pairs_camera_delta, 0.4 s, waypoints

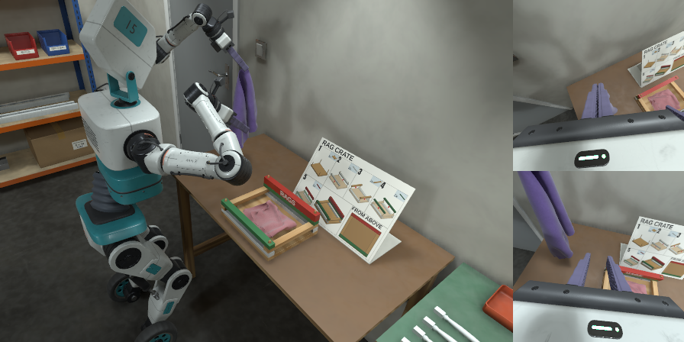R -58 -165 1342, 52 30 80, 67 44 -60, 40. L -49 -421 1446, 58 55 60, 31 54 -78, 2. Base. Camera 941, 4 -83 -56

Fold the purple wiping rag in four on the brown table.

L: position x=+0 y=+0 z=+0 grip=+1 | base forward=+0 left=+0 turn_left=+0.0
